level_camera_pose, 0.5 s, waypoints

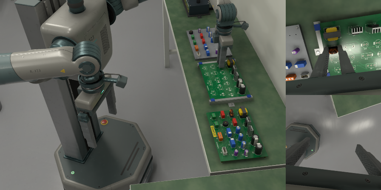R -177 772 684, 0 100 0, -37 0 -93, 128. L 287 998 1239, 0 100 0, 8 0 -100, 25. Base. Camera 1039, -5 69 72, 100 7 0
R456693421500600500463500407128 L572750560500600500508500400025 B500500500

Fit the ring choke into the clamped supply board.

L572750560500600500508500400040
